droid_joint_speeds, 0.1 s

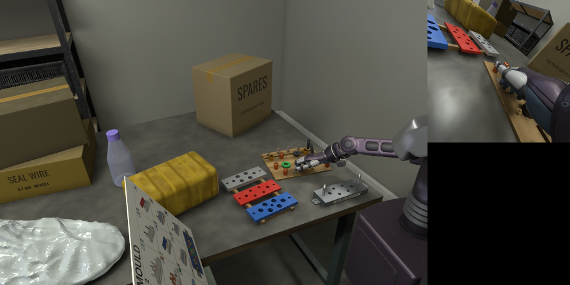R joints 85 40 -100 78 121 -32 -28, 593 -78 4, 0 29 -96, 65 72 22, 0, tips 54 80 67, 20 68 88, 5 70 93, -12 67 89, -26 57 76. Torso joints 481. Base. Camera -256 405 741, 84 -14 -52, -20 -98 -7

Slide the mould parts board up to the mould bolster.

[0.03, 0.31, -0.05, 0.42, -0.12, 0.06, 0.10, 1.00, 0.000, 0.000, 0.000, 0.000, 0.000, 0.000, 0.000, 0.000, 0.000, 0.000, 0.000, 0.000, 0.000, 0.000, 0.000, 0.000, 0.000, 0.000, 0.00]
